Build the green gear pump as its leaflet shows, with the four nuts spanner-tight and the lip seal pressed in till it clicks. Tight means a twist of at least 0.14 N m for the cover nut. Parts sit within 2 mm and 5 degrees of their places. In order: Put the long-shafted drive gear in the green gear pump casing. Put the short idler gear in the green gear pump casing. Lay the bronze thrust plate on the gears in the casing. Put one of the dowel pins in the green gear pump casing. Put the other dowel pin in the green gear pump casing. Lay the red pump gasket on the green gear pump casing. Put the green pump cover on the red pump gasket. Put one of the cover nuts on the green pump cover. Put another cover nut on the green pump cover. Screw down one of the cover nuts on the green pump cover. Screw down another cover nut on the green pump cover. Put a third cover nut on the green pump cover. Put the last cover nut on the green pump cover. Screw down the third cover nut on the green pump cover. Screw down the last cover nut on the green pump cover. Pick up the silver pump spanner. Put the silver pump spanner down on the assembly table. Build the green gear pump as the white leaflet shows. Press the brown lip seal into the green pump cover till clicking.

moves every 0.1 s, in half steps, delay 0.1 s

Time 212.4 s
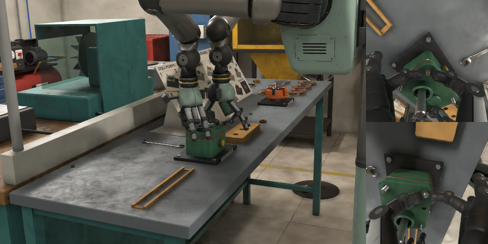C514 R531603639500600500597500478013t500482629i523585642m500513630r477585642e559500700 L504605625500600500459500591014t500517629i523416643m500486630r477414641e487496564

R500500500500460500500m500499501 L502498499500462500500t500497500m500501500r500485489
R500500500503416500500t500505498i500511491m500495498r500512492 L503498500501416502500t500496498i500490493m500505497r500492494
R502498499503420500500i500501500r500501500 L503500500503420500500t500499500i500496496m500501500r500497497
R502498496500452500500i500497503m500496498r500497503 L502500499502452499500t500497500m500502501
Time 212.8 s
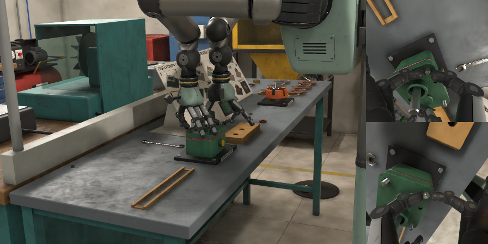C514 R530603640500600500600500509010t500484629i523600631m500512630r477601630e558499699 L504605626500600500433500574010t500515629i523399631m500487630r477399630e486499563

R502498496500510500500t500504499i500496503m500497499r500496503e499500498 L502498496500510500500t500496498i500501501m500506497r500501501
R502498499500564500500t500504498i500496503m500496498e500508500 L503498497498566501500t500490494i500503503m500516490r500503503
R503498497500592500500t500505498i500497502m500495498r500497502 L503498497498592501500t500489493i500505504m500516489r500505504
R503500497498600501500i500496503m500493497r500495504 L502498499498598501500t500488493i500506505m500517490r500506505e506468511
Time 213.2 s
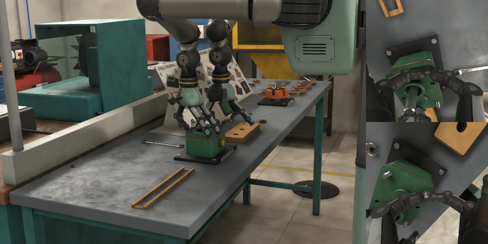C514 R530603640500600500600500507007t500486629i523596634m500511629r477597634e558498699 L504605625500600500435500576008t500514629i523399630m500489630r477399631e486499563

R503500497500600500500t500506497i500495504r500494504 L500498497500600500500t500489494i500506505m500515491r500506505
R502500499500594500500t500507497i500494504m500492496r500494504e501510502 L500498497499596498500t500491494i500507505m500514492r500507505
R502500499501564502500t500508496i500495503m500491495r500495503 L500500497498564501500t500492495i500507505m500512493r500507505
R502500499501526502500i500496502m500490495r500494504 L500500497498526501500t500493496i500507504m500510495r500507504
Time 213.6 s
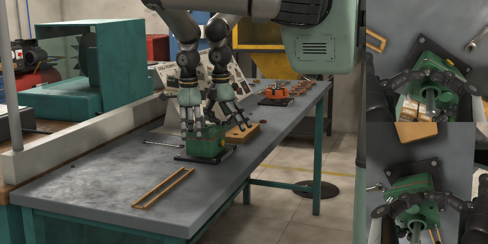C514 R530603639500600500578500438007t500486629i523591638m500511630r477591638e559502700 L504605626501600500503500600007t500514629i523406636m500489630r477407636e488493565

R503500497500504500500t500508496i500494503m500489494r500493504 L502500496500504500500t500494497i500507504m500508496r500507504
Ri500493504m500490495r500493504 Lt500495497i500507504m500507496r500507504
Rt500506497i500495503m500492496r500496502 Lt500496497i500505503m500506497r500505503
R504500499500488500500t500503499i500501500m500496499r500501500 L502500496500490500500t500498499i500501500m500503499r500501500
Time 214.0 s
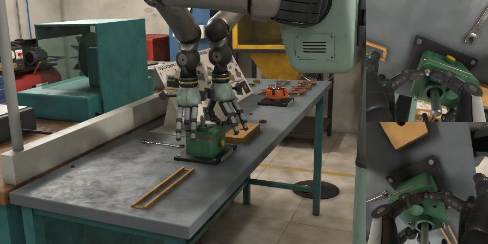C514 R530603639500600500570500429007t500486629i523584642m500511630r477584642e559502700 L504605626500600500515500599007t500514629i523415642m500489630r477415642e488492566

R504500499500474500500t500499500i500504497m500500501r500504498 L502500496500474500500t500501500i500496498m500499500r500496498
R504500499500442500500m500501500 L502500499501440502500
R502500499500408500500t500499500 L502500499501408502500t500501500m500498500
R502500499500426500500t500499500i500502499m500502500 L502498499502428499500t500501500
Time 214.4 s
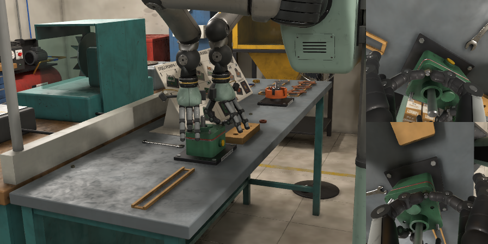C514 R531603640500600500585500447008t500485629i523585641m500511630r477586641e559501700 L504605625500600500491500600008t500515629i523413641m500489630r477414641e487494565

R502498496500470500500t500497500i500501500m500503500 L502498499502472499500t500503500m500497500
R502498496 L502498499500494500500t500503500
Lt500502500i500494496r500494496
R502500499500498500500t500502500i500515489m500499501r500516488 L503498497500498500500t500498500i500485489m500501500r500485489
